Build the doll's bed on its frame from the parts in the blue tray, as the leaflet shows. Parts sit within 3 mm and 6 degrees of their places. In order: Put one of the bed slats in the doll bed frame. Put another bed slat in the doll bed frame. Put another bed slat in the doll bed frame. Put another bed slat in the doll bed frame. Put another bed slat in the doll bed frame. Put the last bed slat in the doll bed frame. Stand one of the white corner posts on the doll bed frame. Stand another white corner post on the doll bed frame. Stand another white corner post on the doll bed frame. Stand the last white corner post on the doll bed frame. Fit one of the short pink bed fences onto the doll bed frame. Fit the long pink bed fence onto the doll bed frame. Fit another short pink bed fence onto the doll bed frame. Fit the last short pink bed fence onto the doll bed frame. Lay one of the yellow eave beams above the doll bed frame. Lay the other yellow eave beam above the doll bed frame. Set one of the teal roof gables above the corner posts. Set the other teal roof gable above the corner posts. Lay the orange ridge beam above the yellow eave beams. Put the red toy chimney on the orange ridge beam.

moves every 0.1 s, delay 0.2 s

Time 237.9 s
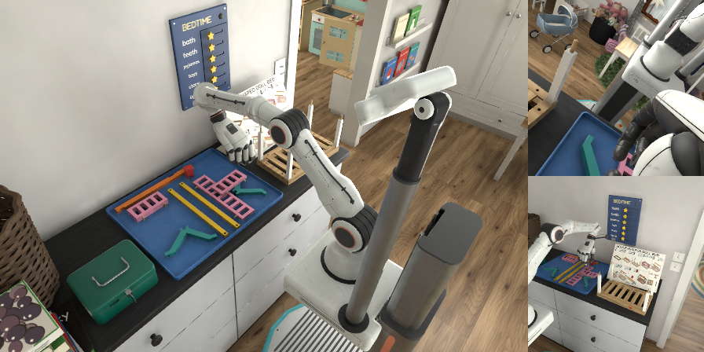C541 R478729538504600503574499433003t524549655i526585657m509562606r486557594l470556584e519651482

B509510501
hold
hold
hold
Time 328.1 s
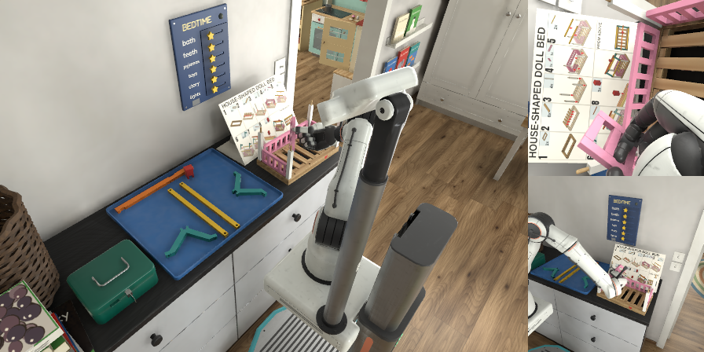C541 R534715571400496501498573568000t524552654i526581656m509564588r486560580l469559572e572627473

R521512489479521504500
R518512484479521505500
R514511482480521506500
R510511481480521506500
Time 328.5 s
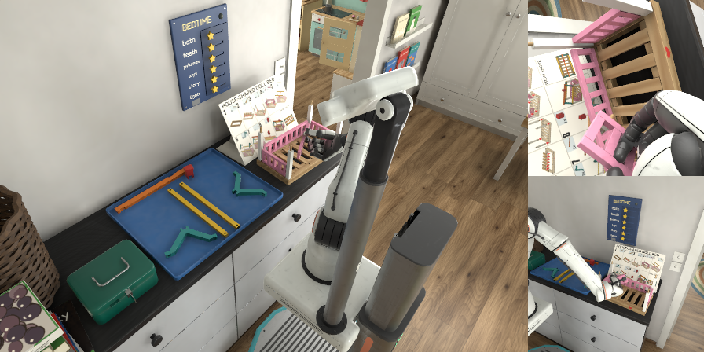C541 R546721570406495534510591540000t524552654i526581656m509564588r486560580l469559572e572622465

R506512481482520506500
R503519484486516506500
R500525488490511505500
R499525493494505502500
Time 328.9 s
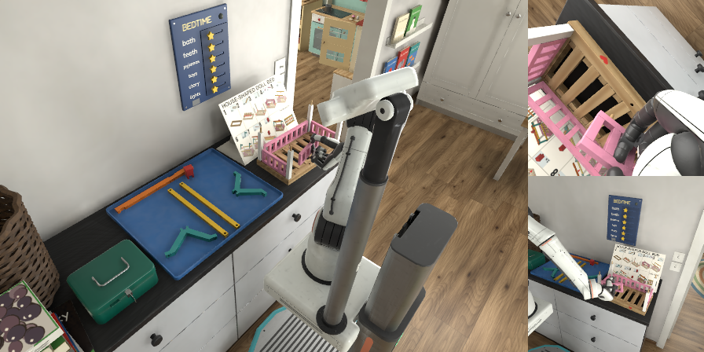C541 R552726564422500562508599510000t524552654i526581656m509564588r486560580l469559572e567618454

R499519497
R499510499
R500503499
hold
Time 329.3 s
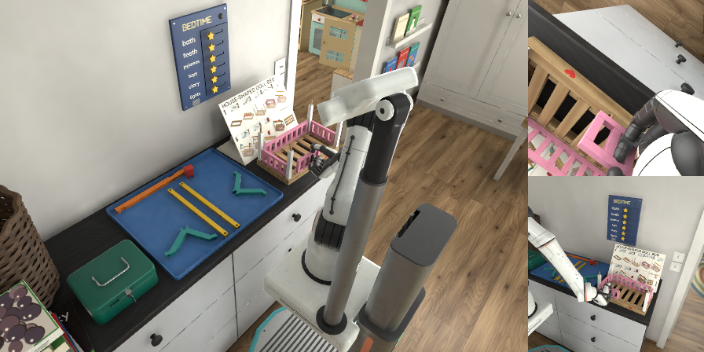C541 R552736561428503570504600500000t524552654i526581656m509564588r486560580l469559572e568619457

hold
R499499500
hold
R498499500
R498500499
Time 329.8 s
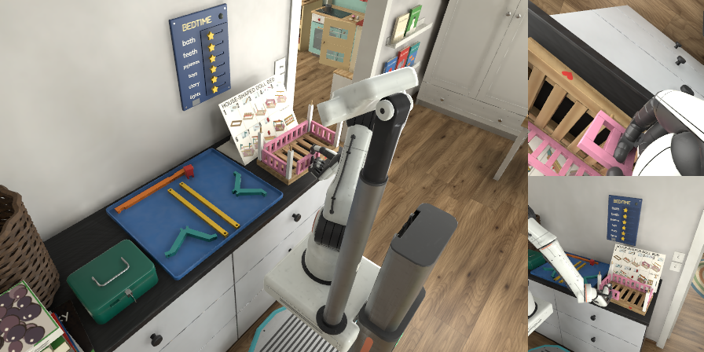C541 R552737561428503569504600500000t524552654i526581656m509564588r486560580l469559572e568619457

R498500499
hold
hold
hold
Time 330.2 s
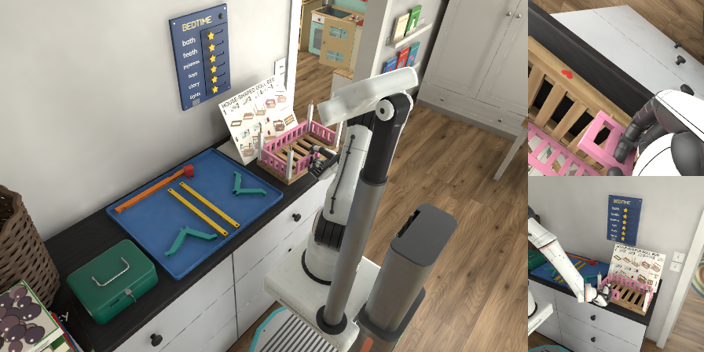C541 R552737561428503569504600500000t524552654i526581656m509564588r486560580l469559572e568619457

R497502502500501500500
R494505504499502500500
R492505506
R493502506
R493500506
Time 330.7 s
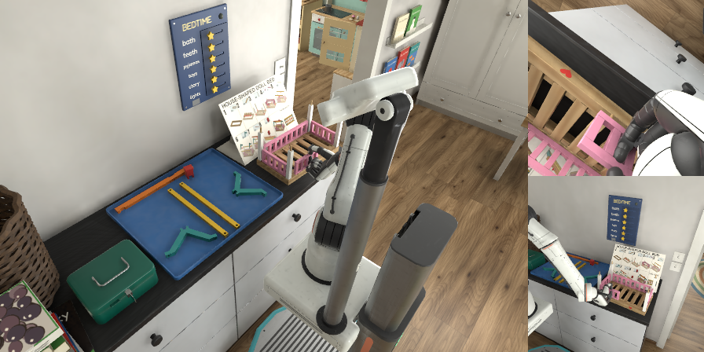C541 R550739563429504570504600499000t524552654i526581656m509564588r486560580l469559572e568619458

R494499506
R496499503
R498500501
hold
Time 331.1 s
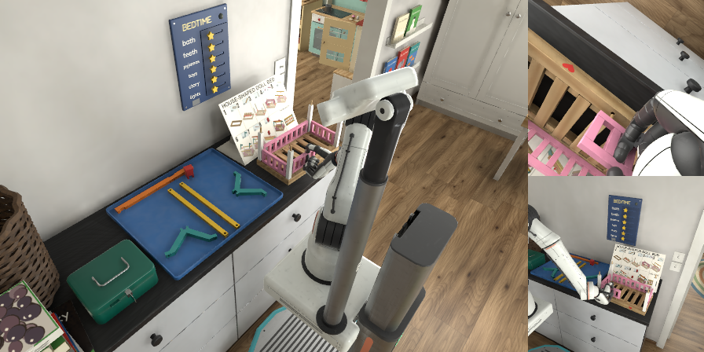C541 R547739566429504571504600499000t524552654i526581656m509564588r486560580l469559572e567620460

hold
R500499499
hold
R500499498
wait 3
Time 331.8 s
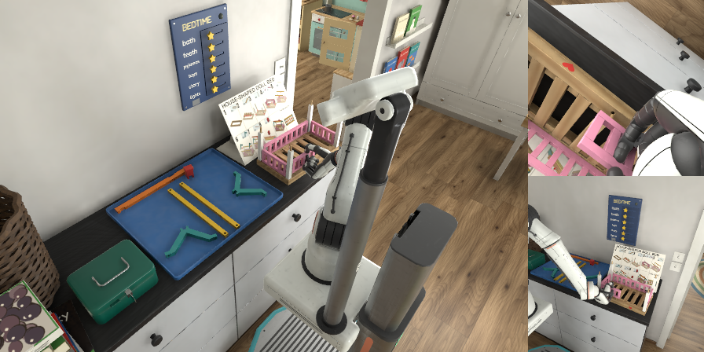C541 R547739565429504571504600499000t524552654i526581656m509564588r486560580l469559572e567620460

R500500499
R500502500
R500503500
R500502500
R500501499
R500501499
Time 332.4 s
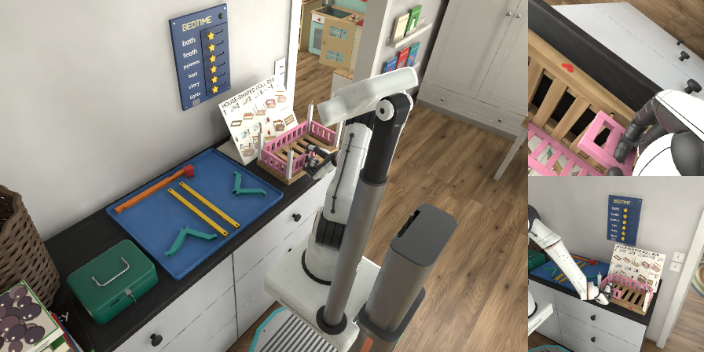C541 R547740565429504571505600499000t524552654i526581656m509564588r486560580l469559572e567620461

hold
R500501500
R500502500
hold
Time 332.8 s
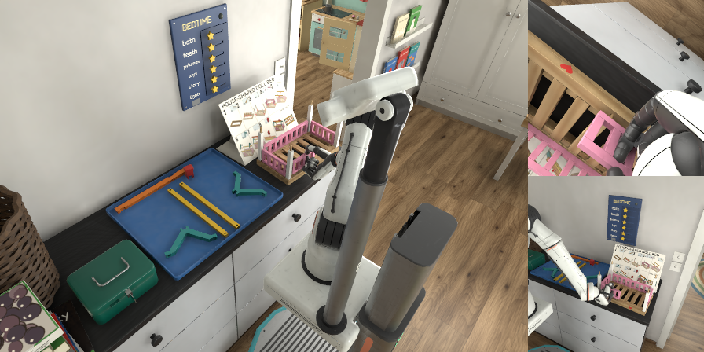C541 R548741565429504571504600499000t524552654i526581656m509564588r486560580l469559572e568620461

R499501499
R499502499t502508497r500501499
R500503499
R500502499
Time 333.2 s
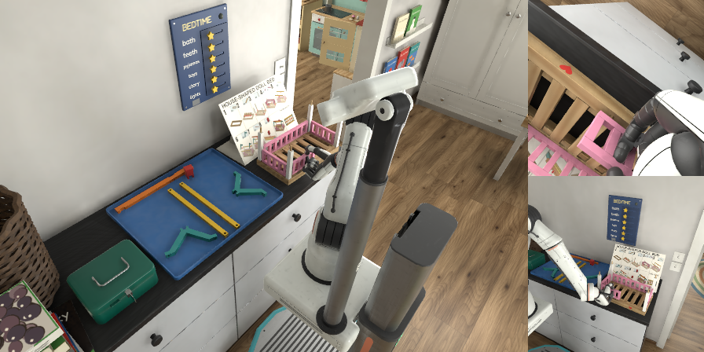C541 R547741565429504571504600499000t524552654i526581656m509564588r486560580l469559572e568621462

R500502499
R499502499
R500503499
R500503499
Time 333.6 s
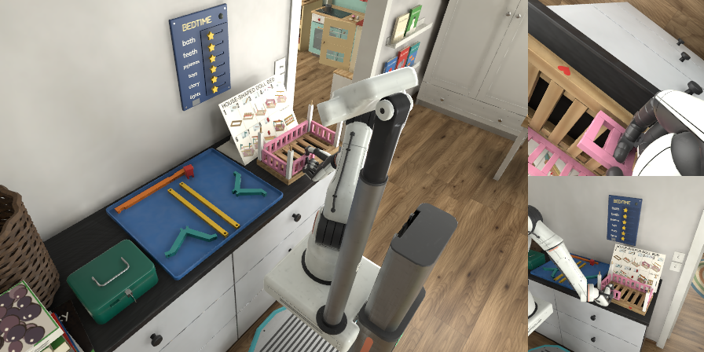C541 R547743565429504571504600499000t525552654i526581656m509564588r486561579l469559572e568621463

hold
hold
hold
hold
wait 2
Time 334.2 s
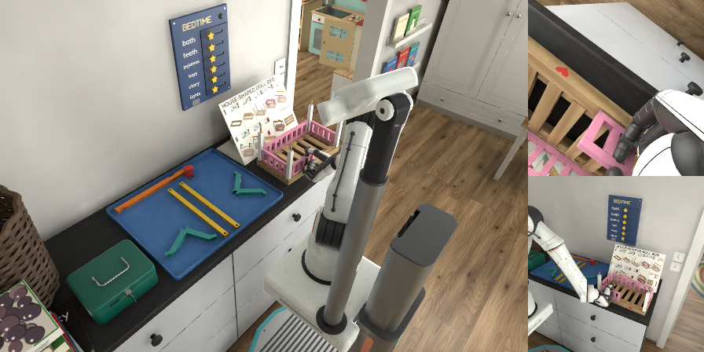C541 R547744565429504571505600499000t525552654i526580656m509564588r486561579l469559572e569622464

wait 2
Rt501504498i501497498
Rt500499500i500501500
R500499500
Rt500498500i500502500
Rt500498500i500502500
Rt500497500i499503500
hold
Rt500499500i499502500
hold
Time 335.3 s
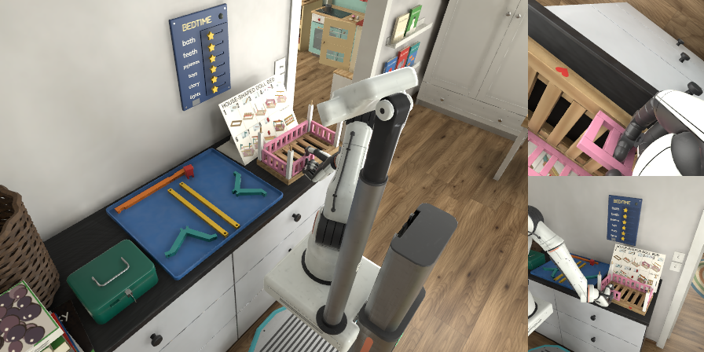C541 R548744565429504571504600499004t525549654i526584656m509564588r486561579l469559572e569622464

Ri500501500
hold
R499499499
hold
R500499499
R502499497
R504499495
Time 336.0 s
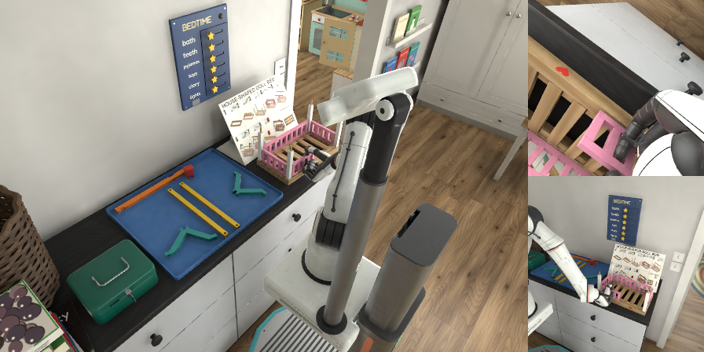C541 R547743565429504571505600499006t525548654i525586656m509564588r486561579l469559572e568622464

R506500493
R507500491
R506499493m500499505r500499502l500499502
Rm500499508r501497509l500497508
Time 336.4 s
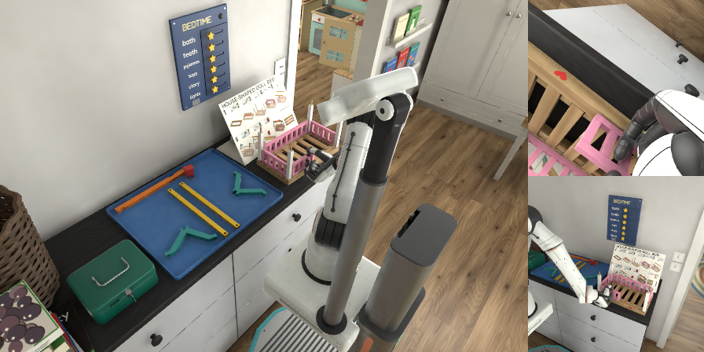C541 R550744563429504571505600499006t525548654i525586656m509564588r486561579l469559572e569621463

Rm500499508r500499507l500498505
R499500499m500500509r499499504l502497505
Rm500502505r499500503l502498504
R500499499m500500503
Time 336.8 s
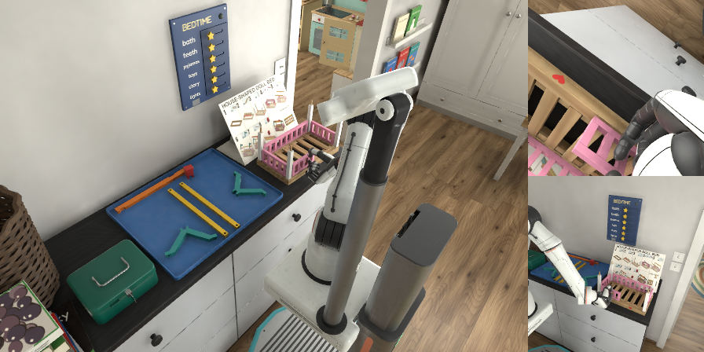C541 R551743562429504571504600499005t524548654i525586656m509562597r486559587l469557578e570621462

R503493497m500500503r500500503l500500503
R506485494r500500503l500500502
R508479491502499499500m500500503l500501502
R507478490504497499500m500499502r500499502
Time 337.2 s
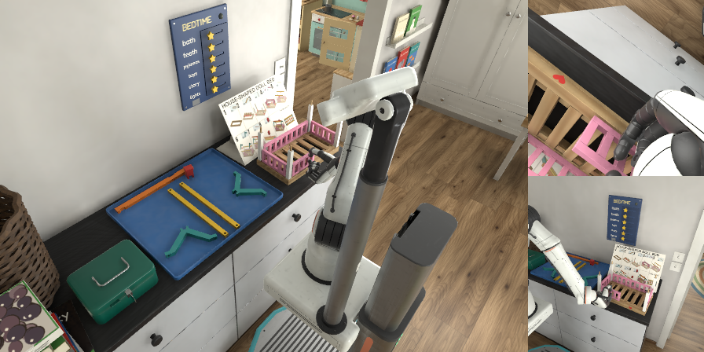C541 R552742561429504571504600499005t525548654i525586656m509563603r486559590l470555583e569621461

R505479490505495498500
R503480492507494498500r500499501
R501481493509493498500r500499501
R499484494510492498500
